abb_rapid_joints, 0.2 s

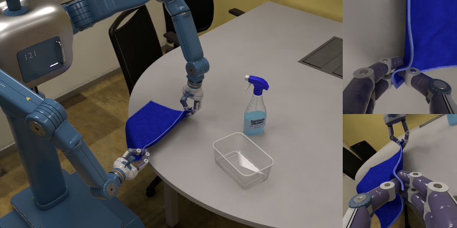R joints 69 -20 48 89 -77 -45, 426 190 39, -25 96 -9, 89 19 -42, 0, tips 0 -4 145, 12 4 147, -12 2 146. L joints 121 58 94 -59 -37 12, 381 496 43, -17 -4 -99, -97 -15 17, 0, tips 0 5 145, 12 -3 148, -12 -1 145. Torso joints 778. Camera 1354 -531 1109, -58 55 -61, 71 71 -3
T_ROB_R: MoveAbsJ [68.8,-19.9,48.3,89.4,-76.5,-44.8], vmax, fine, tool0;
T_ROB_R: g_MoveTo 0.0;
T_ROB_R: Set_thumb [0.0,-3.9,144.7];
T_ROB_R: Set_index [11.5,4.0,146.7];
T_ROB_R: Set_middle [-11.5,1.6,146.5];
T_ROB_L: MoveAbsJ [121.2,58.0,94.2,-59.0,-37.3,11.6], vmax, fine, tool0;
T_ROB_L: g_MoveTo 0.0;
T_ROB_L: Set_thumb [0.0,5.2,145.4];
T_ROB_L: Set_index [11.5,-3.3,147.5];
T_ROB_L: Set_middle [-11.5,-1.2,145.5];
Set_torso [778.2];

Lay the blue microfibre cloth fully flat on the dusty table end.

T_ROB_R: MoveAbsJ [62.7,-20.4,39.4,90.0,-77.7,-40.6], vmax, fine, tool0;
T_ROB_R: Set_thumb [0.0,27.4,122.3];
T_ROB_R: Set_index [11.5,-22.3,130.4];
T_ROB_R: Set_middle [-11.5,-23.9,129.9];
T_ROB_L: MoveAbsJ [120.9,59.4,91.8,-59.9,-34.5,7.2], vmax, fine, tool0;
T_ROB_L: Set_thumb [0.0,-27.9,121.7];
T_ROB_L: Set_index [11.5,25.6,130.0];
T_ROB_L: Set_middle [-11.5,22.8,130.8];
